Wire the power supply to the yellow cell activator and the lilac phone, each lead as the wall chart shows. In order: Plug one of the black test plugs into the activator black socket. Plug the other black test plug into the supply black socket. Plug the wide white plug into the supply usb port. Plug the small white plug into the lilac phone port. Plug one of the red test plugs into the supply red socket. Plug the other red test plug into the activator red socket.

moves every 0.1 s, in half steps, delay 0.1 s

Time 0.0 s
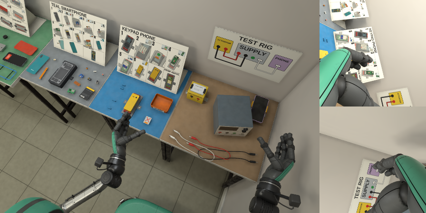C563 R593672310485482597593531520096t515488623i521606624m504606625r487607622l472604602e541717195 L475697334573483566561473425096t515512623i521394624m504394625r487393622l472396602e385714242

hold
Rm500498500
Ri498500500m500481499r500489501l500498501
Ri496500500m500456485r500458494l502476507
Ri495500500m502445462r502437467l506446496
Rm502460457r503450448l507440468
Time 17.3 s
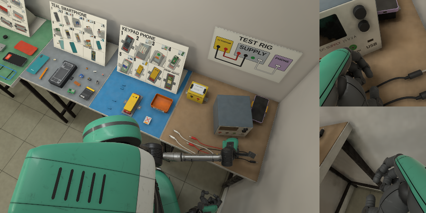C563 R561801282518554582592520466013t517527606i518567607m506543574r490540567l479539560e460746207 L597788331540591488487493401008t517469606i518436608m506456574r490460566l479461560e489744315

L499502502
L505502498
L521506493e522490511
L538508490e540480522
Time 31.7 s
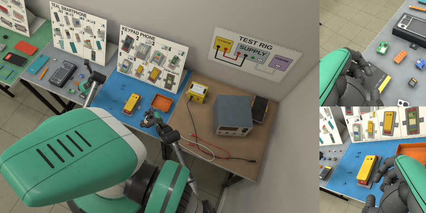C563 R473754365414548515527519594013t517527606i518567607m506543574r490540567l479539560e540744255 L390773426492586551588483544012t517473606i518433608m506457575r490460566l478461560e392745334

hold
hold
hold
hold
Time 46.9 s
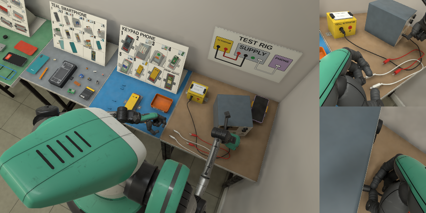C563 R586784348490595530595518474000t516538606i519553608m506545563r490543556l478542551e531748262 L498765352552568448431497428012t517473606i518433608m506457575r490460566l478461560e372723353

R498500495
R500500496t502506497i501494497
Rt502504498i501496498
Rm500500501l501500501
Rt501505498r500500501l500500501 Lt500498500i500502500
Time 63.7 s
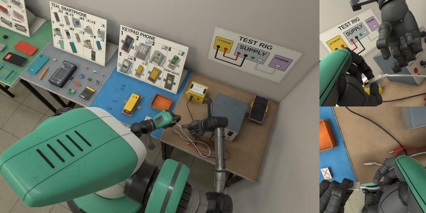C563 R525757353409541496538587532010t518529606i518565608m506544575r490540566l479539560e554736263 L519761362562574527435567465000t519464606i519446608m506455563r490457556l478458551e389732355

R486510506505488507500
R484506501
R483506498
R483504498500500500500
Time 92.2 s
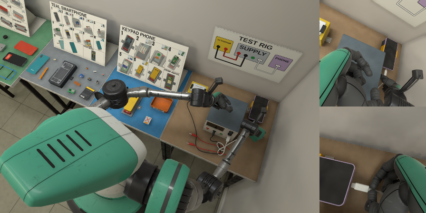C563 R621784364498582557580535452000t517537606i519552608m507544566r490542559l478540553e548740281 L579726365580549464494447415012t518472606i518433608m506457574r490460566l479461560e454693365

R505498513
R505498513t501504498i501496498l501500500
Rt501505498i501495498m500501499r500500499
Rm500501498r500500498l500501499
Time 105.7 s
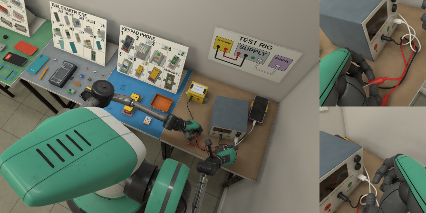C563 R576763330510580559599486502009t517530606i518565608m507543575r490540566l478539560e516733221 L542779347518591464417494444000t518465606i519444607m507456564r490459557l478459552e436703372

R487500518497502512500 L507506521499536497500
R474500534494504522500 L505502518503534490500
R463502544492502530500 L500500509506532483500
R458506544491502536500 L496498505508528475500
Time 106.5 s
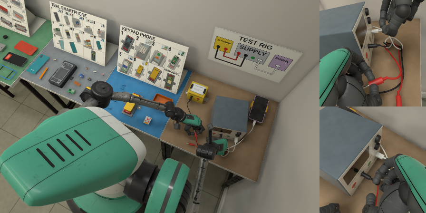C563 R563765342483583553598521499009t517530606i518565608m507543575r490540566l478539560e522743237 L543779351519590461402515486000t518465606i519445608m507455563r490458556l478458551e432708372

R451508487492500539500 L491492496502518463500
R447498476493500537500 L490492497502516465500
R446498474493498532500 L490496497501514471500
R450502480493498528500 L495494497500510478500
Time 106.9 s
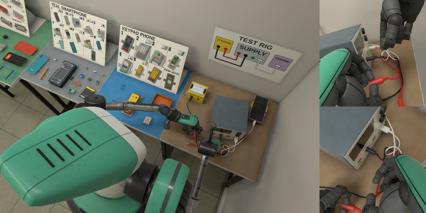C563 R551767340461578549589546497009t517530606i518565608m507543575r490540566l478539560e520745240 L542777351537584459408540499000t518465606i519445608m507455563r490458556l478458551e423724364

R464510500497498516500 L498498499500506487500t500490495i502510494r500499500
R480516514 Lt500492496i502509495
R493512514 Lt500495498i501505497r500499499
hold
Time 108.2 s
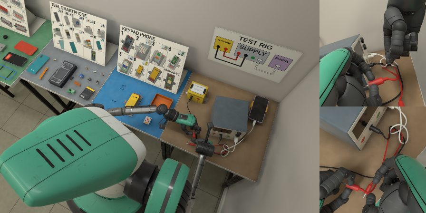C563 R543769340451574546582557497009t517530606i518565608m507543575r490540566l478539560e517746242 L542776350544579457413550504001t518466606i519445608m507455563r490457555l478458551e421730359

R488522516502500501500e528494489
R488522516e518496495
R491518513502500501500
R492512512
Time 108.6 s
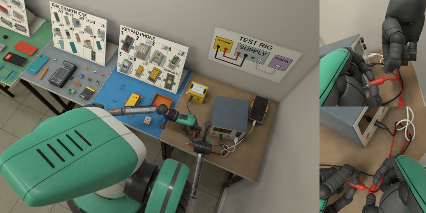C563 R541773343450573547582557497009t517530606i518565608m507543575r490540566l478539560e520745241 L542776350544579457413550504001t518466606i519445608m507455563r490457555l478458551e421730359

R491510509
R496506505
R499502502
hold
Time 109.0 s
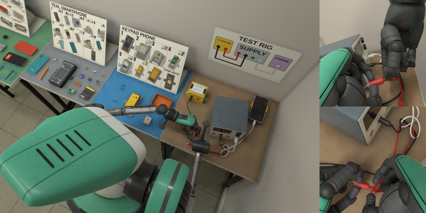C563 R539775345450573547582557498009t517530606i518565608m507543575r490540566l478539560e520746242 L542776350544579457413550504001t518466606i519445608m507455563r490457555l478458551e421730359

hold
Rt500505500i500495500
R499500502
Ri500495500
Ri501495500
Rt500501500i501495500
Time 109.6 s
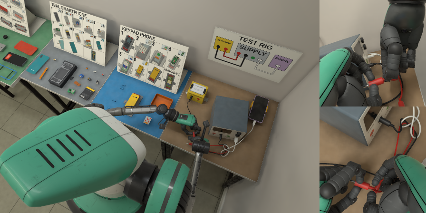C563 R539776345450573547582557498003t517534606i518560608m507543575r490540566l478539560e520746242 L542776350544579457413550504001t518466606i519445608m507455563r490457555l478458551e421730359

Rt500501500i501495500
Rt500502500i500495500
R499498502t500503500i500500499
Rt500503500
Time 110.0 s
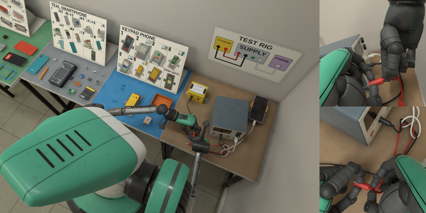C563 R539776345450573547582557498000t517536606i519554608m507543575r490540566l478539560e520746242 L542776350544579457413550504001t518466606i519445608m507455563r490457555l478458551e421730359

Rt500499500i500499500
R500500500t500500499i500496499m500500499r500500499l500500499
Rt501503497i501493497m500500497r500500497l501500497
Rt501506497i502492496
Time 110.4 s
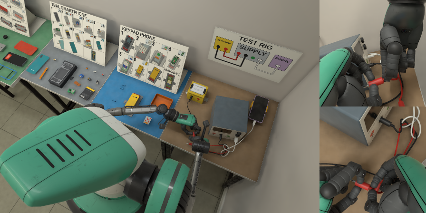C563 R539775345450573547582557498000t517537606i519554608m507543574r490540566l478539560e520746242 L542776350544579457413550504001t518466606i519445608m507455563r490457555l478458551e421730359

Rm500500497r500500497l501501497 Lt500497499i501504498
Rm500500497r500500497l501500497 Lt500499500i500501500
Rm500500497r500500497l500500498 L501500498t500501500i500499500
Rm500500497r500500497l500500498 Lt500502500i500498500
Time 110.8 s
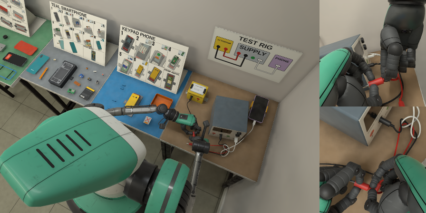C563 R539776345450573547582557498000t518538606i520553608m507543570r490540562l479540556e520746242 L542776350544579457413550504001t518466607i519445608m507455563r490457555l478458551e421730359

Rm500500497r500500497l500500498 Lt500502500i500498500
Ri500493496m500500497l500501498 Lt500503500i499497500
Rm500500497r500501497l500501498 Lt500507500i499491499m500501503r500501502l500501501
Lt500508501i499491499m500501507r500502506l501502505
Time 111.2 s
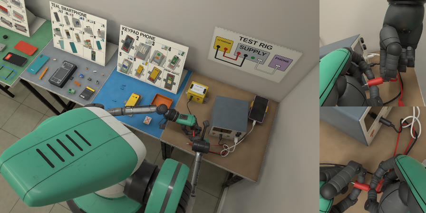C563 R539775345450573547582557498000t518538606i520553608m507543566r490540559l479540553e520746242 L542776350544579457413550504005t518469606i518442608m507455563r490457555l478458551e421730359

Rt501506497m500501498l500501499 Lt499503500i499494500m500502507r500501504l500501503
Rm500501498r499501499l500501499 Lt500499500m500500506r500503504l501501505
Lm499500505r500502504l501501504
Lt500499500
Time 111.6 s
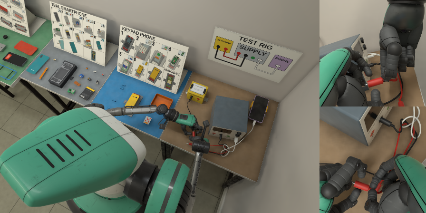C563 R539775345450573547582557498000t518538606i520552608m507544564r490541557l478541551e520746242 L542776350544579457413550504014t517474607i517433608m507457570r490459561l478460555e421730359

Rr500502499 L496494505l500501502
L483474521r500499502
L464468536497498501500l500500501
L440500540491492505500
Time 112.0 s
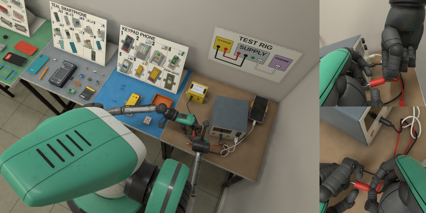C563 R539775345450573547582557498000t518538606i520552608m507544563r490543556l478542551e520746242 L541774352544579457413550504013t518473607i517433608m506457573r490461564l478461559e420729360

L423534538488488507500e434508499
L414550534488486505500r500500501e429514490
R501498498499500497500 L424546527492488503500e438512485
R508500493502502487500 L455530514496494503500e468508489
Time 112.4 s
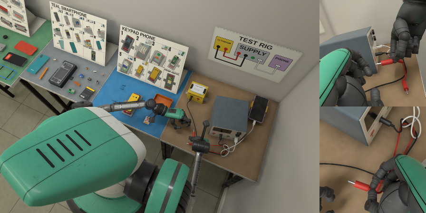C563 R539776345450573547582557498000t518538606i520552608m507544563r490543556l478542551e520746242 L526778360544578456412546493013t518473607i517433608m506457573r490460566l478461559e406730361

R516502490503504477500 L487508505
R520504486502506470500
R523504485502508465500
R523504485501508462500
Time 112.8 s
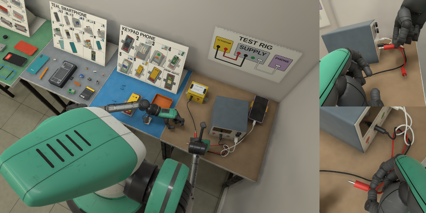C563 R543776344463579549589545496000t518538606i520552608m507544563r490543556l478542551e519744238 L520782362545578456411545490013t517473607i517433608m506457573r490460566l478461559e402731359

R522504486499508462500 L500500500
R521506488498506463500e499492484
R521508488495506464500e501494489
R521506488493506463500e500498496
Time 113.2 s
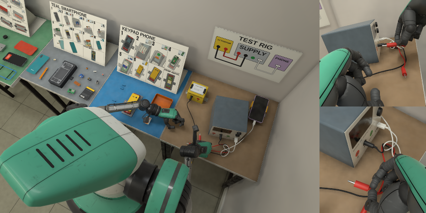C563 R549777341488586550598519490000t518538606i520552608m507544563r490543556l478542551e518742234 L520782362545578456411545490013t517473607i517433608m506457573r490460566l478461559e402731359

R520504490493506463500
R520504490493506463500
R522504491491508464500
R523506489491508464500
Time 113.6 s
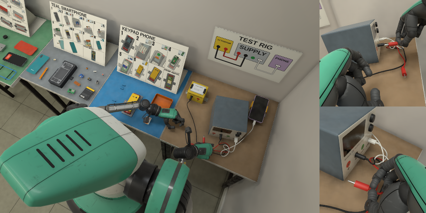C563 R554778338514588545599491486000t518538606i520552608m507544563r490543556l478542551e517742234 L520782362545578455411545490013t517473607i517433608m506457573r490460566l478461559e402731359

R526506488491508464500
R527506486491508464500e509504509
R527508491492508467500e513506515
R526514506494506472500
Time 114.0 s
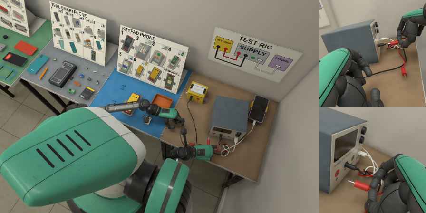C563 R561780335540584537592465481000t518538606i520552608m507544563r490543556l478542551e518743236 L520782362545578456411545490013t517473607i517433608m506457573r490460566l478461559e402731359

R523518520494506479500
R514516527496504489500
R506512523
R503506513
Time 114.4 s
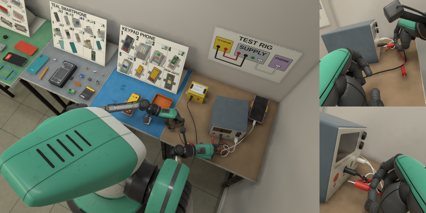C563 R566783338554578532584450480000t518538606i520552608m507544563r490543556l478542551e519746242 L520782362545578456411545490013t517473607i517433608m506457573r490460566l478461559e402731359

hold
hold
R504498511496508500500
R506496521490514502500
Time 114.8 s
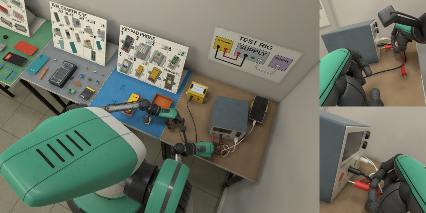C563 R566783340554578532584450479000t518538606i520552608m507544563r490543556l478542551e519747244 L520782362545578456411545490013t517473607i517433608m506457573r490460566l478461559e402731359

R504496520491512500500e500510540
R503498513e513504520
R505500509e513502511
R504500511
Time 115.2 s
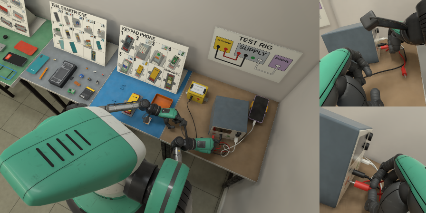C563 R567783343556579524583449476000t518538606i520552608m507544563r490543556l478542551e519749252 L520782362545578455411545490013t517473607i517433608m506457573r490460566l478461559e402731359

R500498509
R499498506
hold
hold
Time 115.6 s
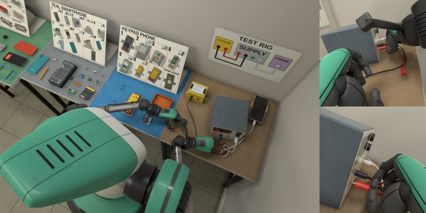C563 R567783344556579524583449476000t517538606i520552608m507544563r490543556l478542551e519749253 L520782362545578456411545490013t517473607i517433608m506457573r490460566l478461559e402731359

R504500511504498500500
R505500516506496501500
R506500521504498500500
R504498524
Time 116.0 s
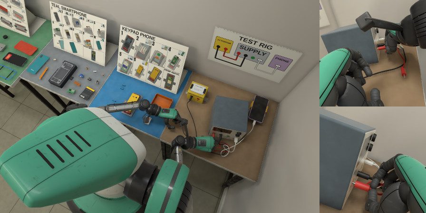C563 R568783345555579526583450476000t517538606i520552608m507544563r490543556l478542551e519749253 L520782362545578456411545490013t517473607i517433608m506457573r490460566l478461559e402731359

R504496529
R505498527
hold
hold
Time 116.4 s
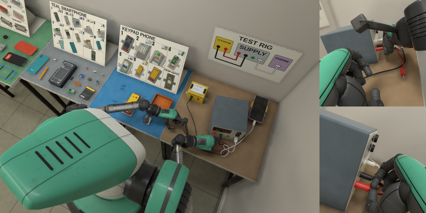C563 R568783347556579526583450475000t517537606i519552607m507544563r490543556l478542551e519750255 L520781361545578456411545491013t517473607i517433608m506457573r490460566l478461559e402731359

R503496513
R502498505
R501498498
R501498494
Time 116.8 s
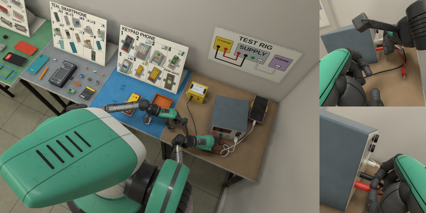C563 R568783347555579527583450475000t517537606i520552608m507544563r490543556l478542551e519749255 L520782362545578456411545490013t517473607i517433608m506457573r490460566l478461559e402731359

R501500494
Rt501504498i501495498m500501500
hold
Rt500506497i500494497
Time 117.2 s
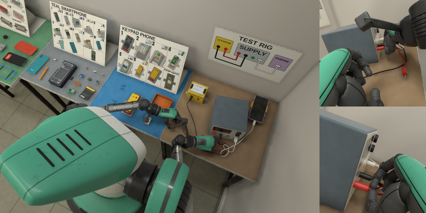C563 R568783347556579527583450475000t518537606i520552608m507545563r490543556l478542551e519749254 L520782362545578456411545490013t517473607i517433608m506457573r490460566l478461559e402731360

hold
Rt500503498i500498498m500499502r500499502l500499501
Rt500498500i499507499m500499507r500498505l500499503
Rt500494501i499512500r500496507l501497506
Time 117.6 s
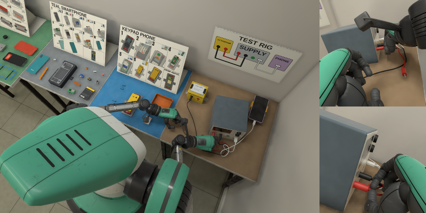C563 R568783347556579527583450475000t518536606i519552608m507545564r490543557l478541552e519749254 L520782362545578455411545490013t517473607i517433608m506457573r490460566l478461559e402731359

Rt500493502i499512501r500498507l501498507
Rt500495500i499506501m499500502
Rt500499499m499499505r500501503
hold
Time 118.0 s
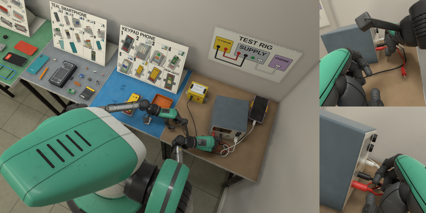C563 R568783346556579527583450475009t518530607i518564608m506544570r490540565l479539559e519749254 L520782362545578455411545490013t517473607i517433608m506457573r490460566l478461559e402731359

Rm500500502r500500501
Rm500500501
R497496496
R488484488499500502500
R479474479499498506500
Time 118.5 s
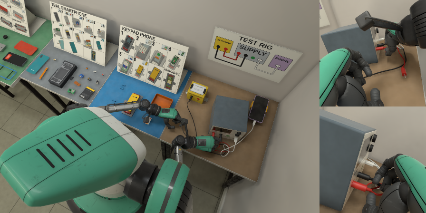C563 R568783346555579527583450475008t518530606i518564608m506543574r490540566l479539559e519749253 L520782362545578455411545490013t517473607i517433608m506457573r490460566l478461559e402731359

R483476480498494517500
R492486489499490529500
R500494496498488535500
R504496497496486536500e515492483
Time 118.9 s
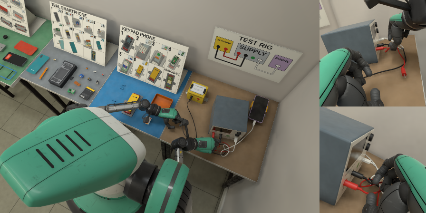C563 R564779342541586529591463480008t518530606i518564608m506543574r490540566l479539559e518748248 L520782362545578456411545490013t517473607i517433608m506457573r490460566l478461559e402731359

R504496500494484535500
R503496499494482535500
R501496498494480535500
R499494497496478531500
